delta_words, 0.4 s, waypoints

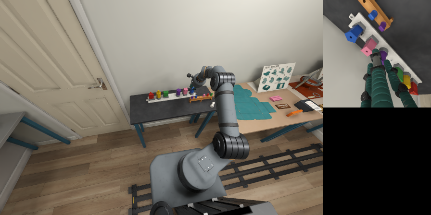R 279 692 768, -8 89 45, 17 45 -87, 31. Base. Head -9 52. Camera 883, 0 79 61, 100 0 0

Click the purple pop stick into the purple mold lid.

R right 37 down 53 near 7 tipaway 0
